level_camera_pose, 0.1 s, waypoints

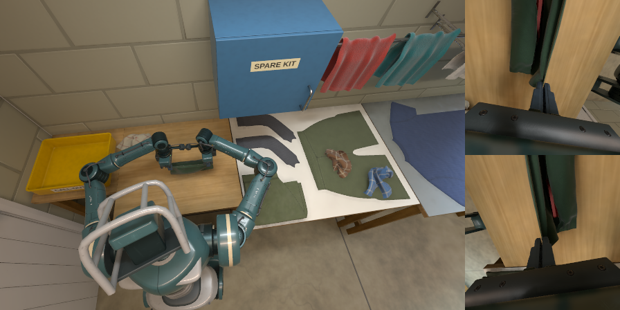R -104 972 491, 1 99 -13, -18 13 97, 2. L -298 972 467, 0 99 -14, 11 -14 -98, 2. Base. Camera 1080, 2 87 49, 100 -2 0
R474743373501599487482513597002 L426743367500599486511486402002 B500500500

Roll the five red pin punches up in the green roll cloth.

R472745389502598479482521596000 L424745383501598478511478403000
